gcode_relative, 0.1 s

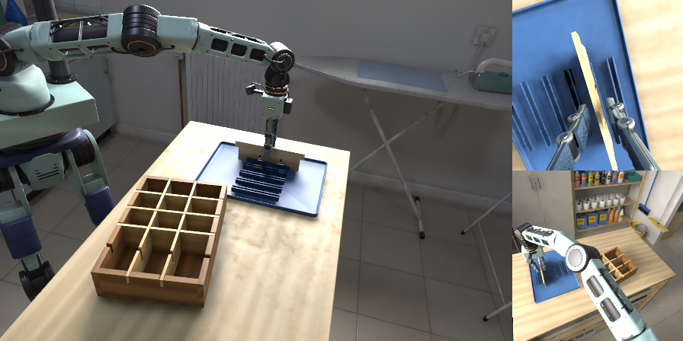R 437 551 75, 1 -1 -100, -56 83 -1, 28. Base. Camera 1133 -161 699, -59 56 -59, 65 76 7

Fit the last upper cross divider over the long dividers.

G91 G1 X0.0 Y0.0 Z0.0 A0.0 B0.0 C0.0 S0.0
